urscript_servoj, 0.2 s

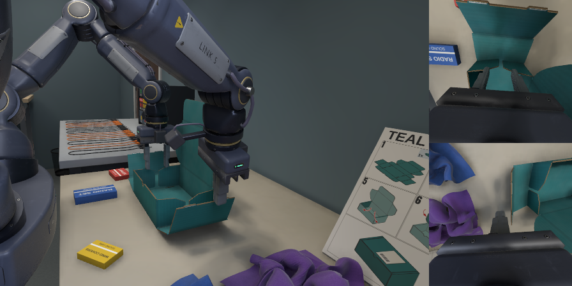R joints 50 37 57 105 -48 55 27, 471 -246 125, 14 22 -97, -1 98 22, 0. L joints 1 40 17 104 -41 51 -46, 455 126 84, 0 0 -100, 100 1 0, 49. Torso joints 510. Base. Camera 216 -674 350, 47 85 -23, 88 -47 4
servoj([0.8810, 0.6531, 1.0006, 1.8258, -0.8461, 0.9545, 0.4765]) # right
rq_move(255) # right
servoj([0.0117, 0.6949, 0.3024, 1.8069, -0.7105, 0.8858, -0.8068]) # left
rq_move(142) # left
set_torso([0.510])
set_base([0.000, 0.000, 0.0000])

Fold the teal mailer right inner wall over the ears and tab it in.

servoj([0.9167, 0.7100, 0.9741, 1.8353, -0.8761, 0.8924, 0.4491]) # right
servoj([0.0138, 0.6978, 0.3020, 1.8075, -0.7108, 0.8831, -0.8087]) # left
rq_move(143) # left
set_base([0.000, 0.000, -0.0003])
